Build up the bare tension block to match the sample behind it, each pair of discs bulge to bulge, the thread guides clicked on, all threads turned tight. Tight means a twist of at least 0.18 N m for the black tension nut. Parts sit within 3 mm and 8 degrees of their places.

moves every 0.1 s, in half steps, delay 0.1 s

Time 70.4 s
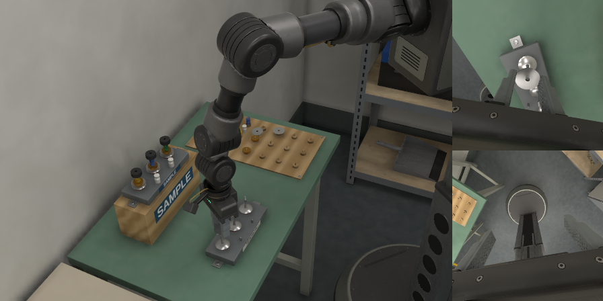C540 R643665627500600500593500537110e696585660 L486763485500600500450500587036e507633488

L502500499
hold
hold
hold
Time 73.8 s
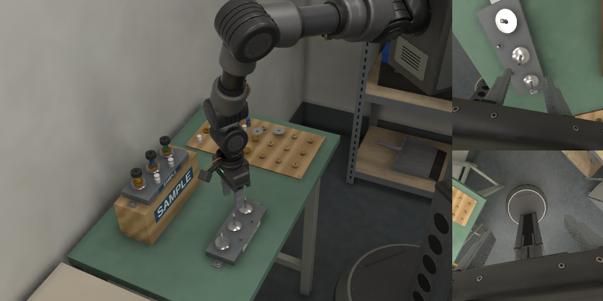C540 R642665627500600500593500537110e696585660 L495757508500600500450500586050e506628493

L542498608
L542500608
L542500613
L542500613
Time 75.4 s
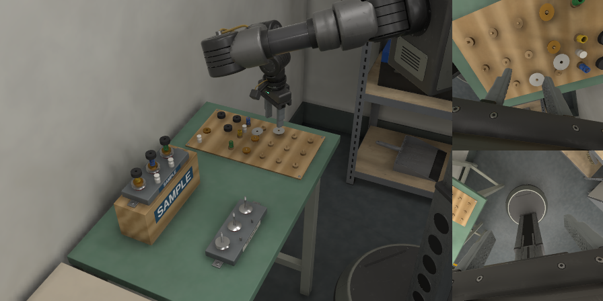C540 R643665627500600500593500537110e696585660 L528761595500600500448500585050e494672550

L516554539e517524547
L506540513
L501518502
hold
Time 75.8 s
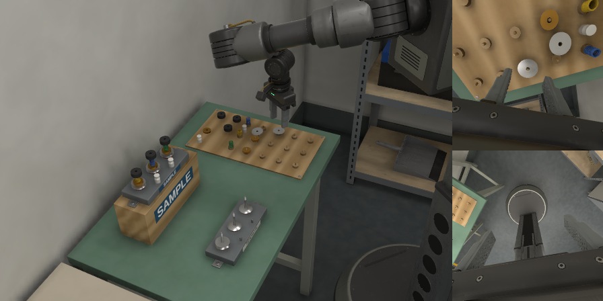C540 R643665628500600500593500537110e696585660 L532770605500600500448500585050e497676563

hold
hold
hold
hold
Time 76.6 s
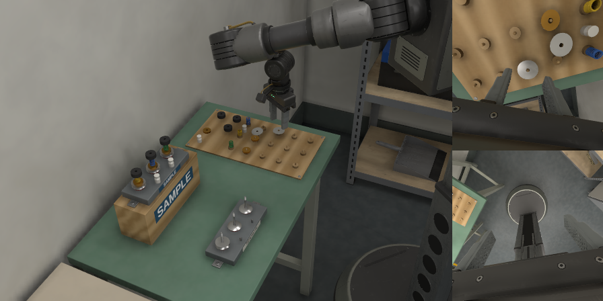C540 R642665627500600500593500537110e696585660 L532771605500600500447500585050e497677562

L500510500
L497522499
L499532498
L500534500
L500528500
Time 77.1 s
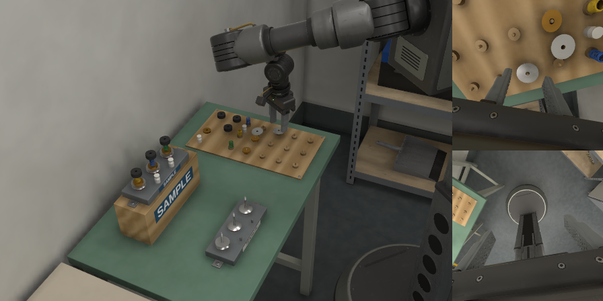C540 R643665627500600500593500537110e696585660 L532775605500600500447500585050e498679562

L501520502
hold
hold
hold
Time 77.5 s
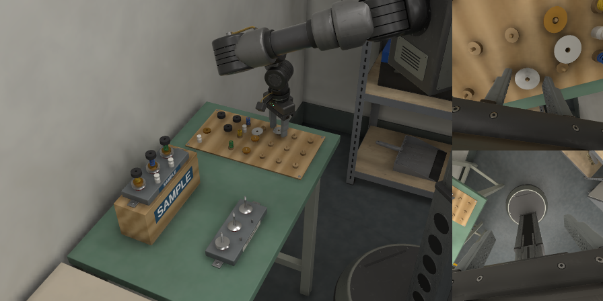C540 R642665627500600500593500537110e696585660 L532779605500600500447500585050e499681562

L500500500500500500482
hold
hold
hold
hold
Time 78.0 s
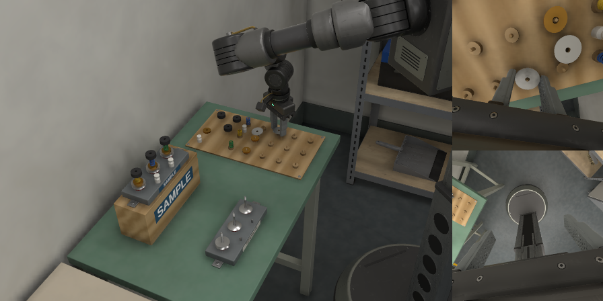C540 R642665627500600500593500537110e696585660 L532779605500600500447500585036e499681562

hold
L500500500500500500495
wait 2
L500480500
L499456498
L498426490
L492410477
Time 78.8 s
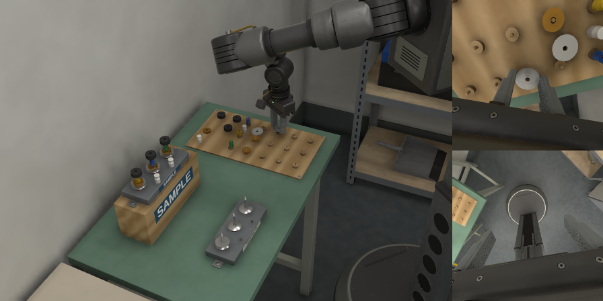C540 R642665627500600500593500537110e696585660 L532776605500600500447500585036e498679562

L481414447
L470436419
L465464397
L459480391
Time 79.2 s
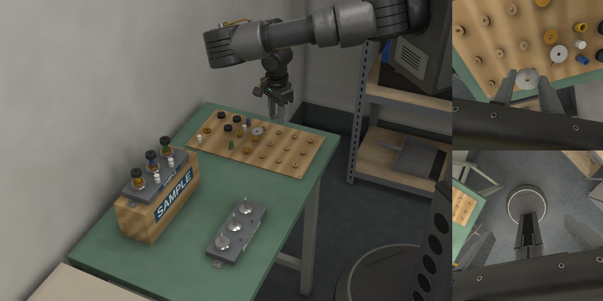C540 R643665628500600500593500537110e696585660 L529761598500600500447500585036e493670552

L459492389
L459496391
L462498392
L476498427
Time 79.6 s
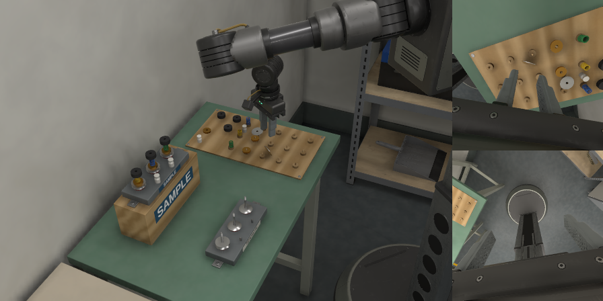C540 R642665627500600500593500537110e696585660 L520757574500600500447500585031e492661528

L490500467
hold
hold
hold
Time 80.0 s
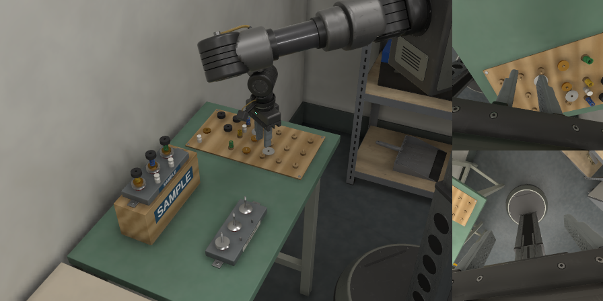C540 R643665627500600500593500537110e696585660 L517757564500600500447500585031e493656518

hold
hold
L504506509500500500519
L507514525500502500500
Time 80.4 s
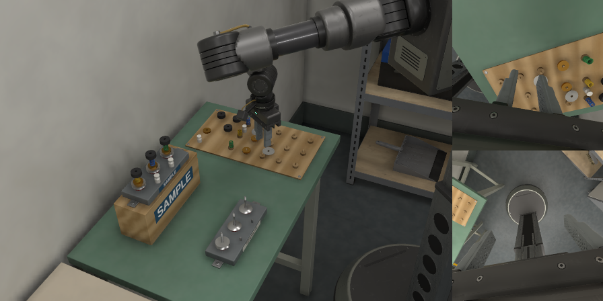C540 R642665627500600500593500537110e696585660 L517757565500600500447500585031e493657518

L514526546
L516534561500504500500
L519544566500504500500
L518546560500504500500
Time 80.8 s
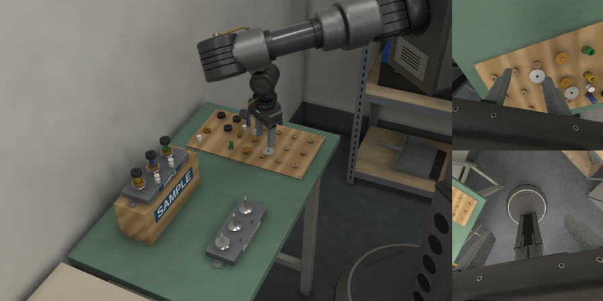C540 R643665627500600500593500537110e696585660 L519762572500600500448500586050e492662527

L515542542
L508532523
L503518507
hold
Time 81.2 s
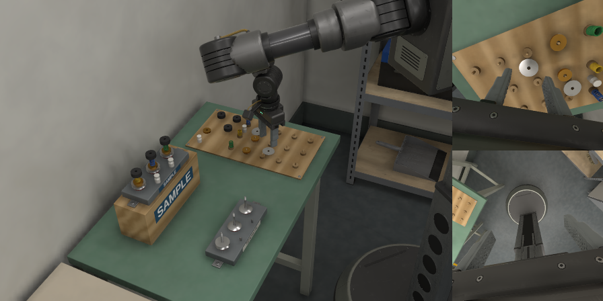C540 R642665627500600500593500537110e696585660 L522770581500600500450500587050e493670537

L500500500
hold
hold
hold
hold
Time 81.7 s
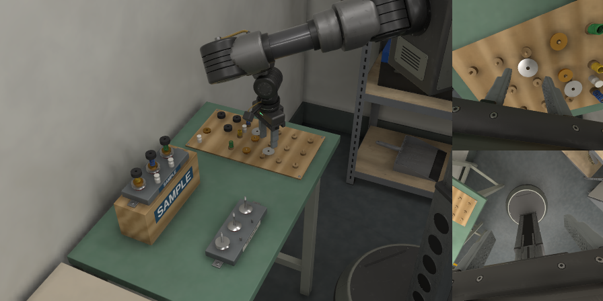C540 R643665627500600500593500537110e696585660 L522771582500600500450500587050e493671537

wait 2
L502512499
L503526501
L500540500
L498544501
L500538500
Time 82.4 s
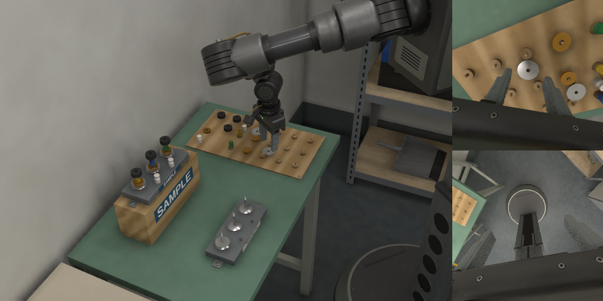C540 R643665627500600500593500537110e696585660 L522776582500600500450500587050e494673538

L502524499
L502510499
L500502500
hold
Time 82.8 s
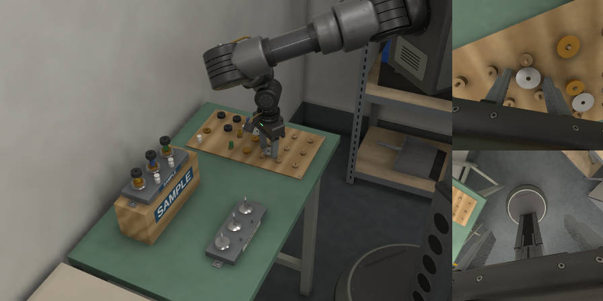C540 R642665627500600500593500537110e696585660 L522781582500600500450500587050e495676539

L500500500500500500482
hold
hold
hold
hold
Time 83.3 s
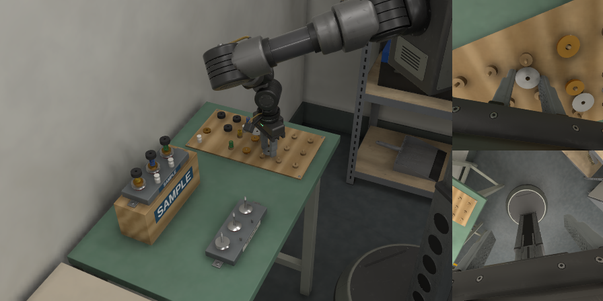C540 R642665627500600500593500537110e696585660 L522781582500600500450500587037e495676539

hold
L500500500500500500494
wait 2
L500480500
L500456500
L498424496
L495406485
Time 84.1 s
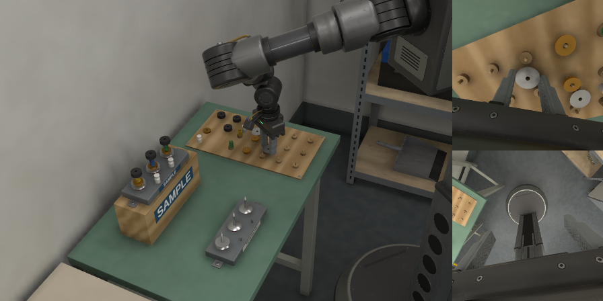C540 R642665627500600500593500537110e696585660 L522779582500600500450500587037e494674538

L485410456
L475428426
L466454401
L464474391
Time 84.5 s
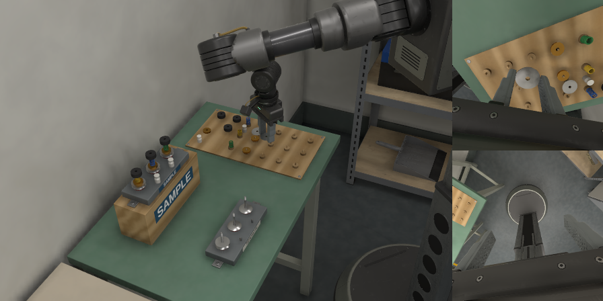C540 R643665628500600500593500537110e696585660 L520761574500600500450500587037e492663527

L462490388
L460496388
L460498388e534434410
L463498389e538438419
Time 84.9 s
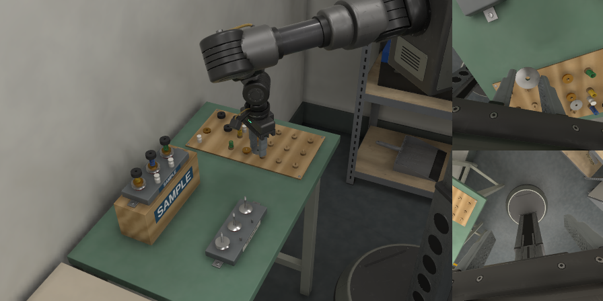C540 R642665627500600500593500537110e696585660 L512757552500600500450500587037e497649507

L463498389e538442430
L461500386e537446441
L460502388e535454451
L460504388e532464459
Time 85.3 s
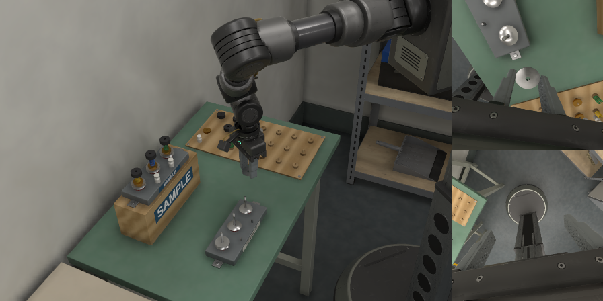C540 R643665627500600500593500537110e696585660 L505757532500600500450500587037e504637492

L462506392
L465510397
L473516420
L480520446
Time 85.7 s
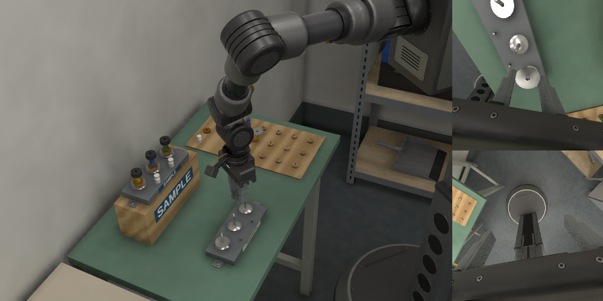C540 R643665627500600500593500537110e696585660 L497759508501600500450500587037e509632486

L491516475
hold
hold
hold
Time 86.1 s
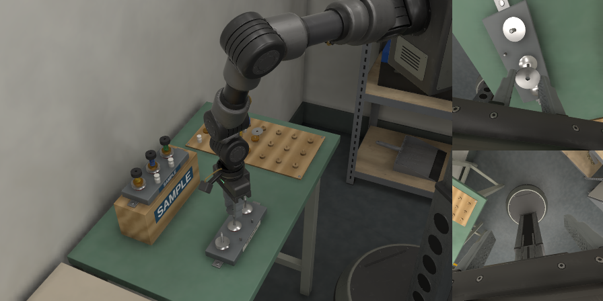C540 R642665627500600500593500537110e696585660 L494762500500600500450500587037e509632486

hold
L503504501
L501512502
L501516502
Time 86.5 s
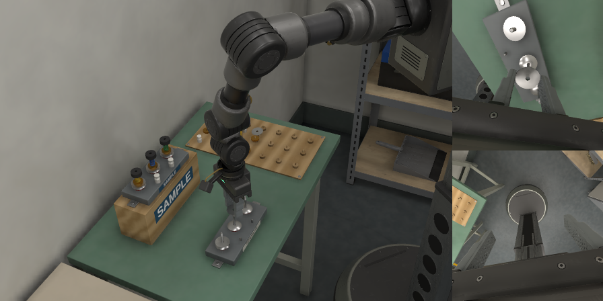C540 R643665627500600500593500537110e696585660 L495762500500600500450500587037e509633486

L501520502
L501536502
L500552500
L500552500
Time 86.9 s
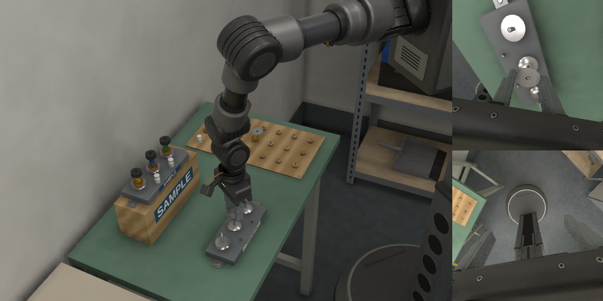C540 R642665627500600500593500537110e696585660 L495765501500600500450500587037e507636488

L500540500
L500520500
hold
hold
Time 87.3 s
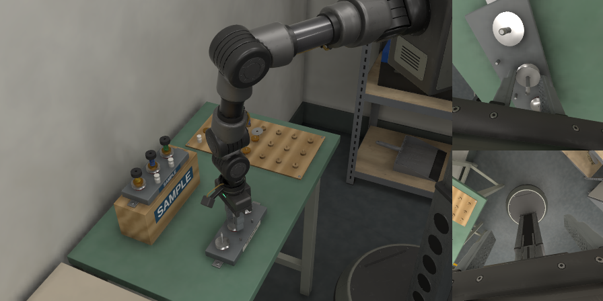C540 R642665627500600500593500537110e696585660 L495775501500600500450500587036e503643494

L502500499500500500510
hold
L500500500
hold
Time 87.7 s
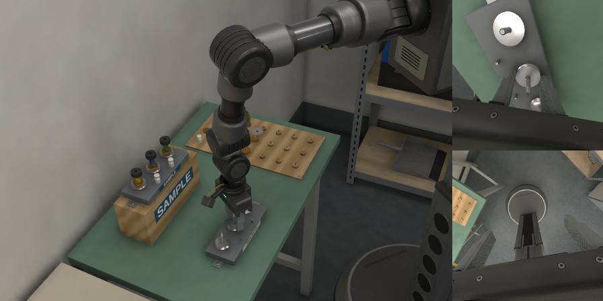C540 R643665627500600500593500537110e696585660 L495775501500600500450500587037e503643494

L500496500
L500480500
L501458502
L501430508
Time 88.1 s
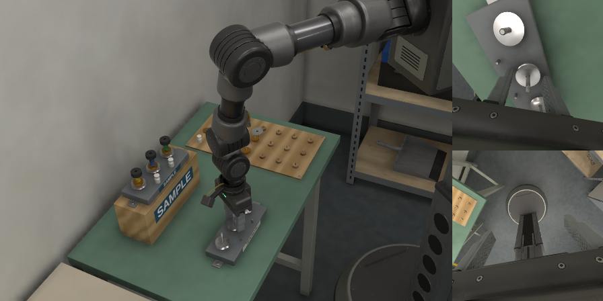C540 R642665627500600500593500537110e696585660 L495773501500600500450500587046e503642493

L505416522
L510430557502500499500
L518462593503500497500
L522484615504500494500
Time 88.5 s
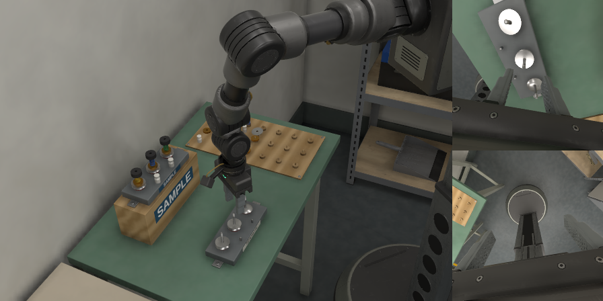C540 R643665627500600500593500537110e696585660 L496759506500600500450500587046e509631487

L521494620503498492500
L521500618
L521500618502498495500
L522500617502498495500
